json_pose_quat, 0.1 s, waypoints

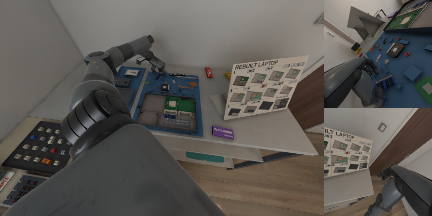R 582 -241 319, 0 0 -100, 100 0 0, 96, tips 17 -13 122, 29 106 123, 6 107 125, -18 107 121. L 548 570 31, 16 4 -99, -52 85 -5, 22, tips 17 -20 108, 26 -73 109, 6 -44 75, -13 -40 66. Base. Head 48 55. Camera 99 54 553, 39 43 -82, 74 -68 0
{"right": {"position": [0.582, -0.241, 0.319], "rotation": [0.000, -0.707, -0.707, 0.000], "gripper": 0.096, "thumb": [0.017, -0.013, 0.122], "index": [0.029, 0.106, 0.123], "middle": [0.006, 0.107, 0.125], "ring": [-0.018, 0.107, 0.121]}, "left": {"position": [0.548, 0.570, 0.031], "rotation": [0.081, -0.270, 0.960, -0.002], "gripper": 0.022, "thumb": [0.017, -0.020, 0.108], "index": [0.026, -0.073, 0.109], "middle": [0.006, -0.044, 0.075], "ring": [-0.013, -0.040, 0.066]}, "base": [0.000, 0.000, 0.000], "head": [0.829, 0.954]}

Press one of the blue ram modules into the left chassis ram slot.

{"right": {"position": [0.581, -0.241, 0.319]}, "left": {"position": [0.549, 0.569, 0.031], "rotation": [0.080, -0.268, 0.960, -0.003], "thumb": [0.017, -0.019, 0.108], "index": [0.026, -0.072, 0.109]}, "base": [0.000, 0.000, 0.001], "head": [0.816, 0.950]}
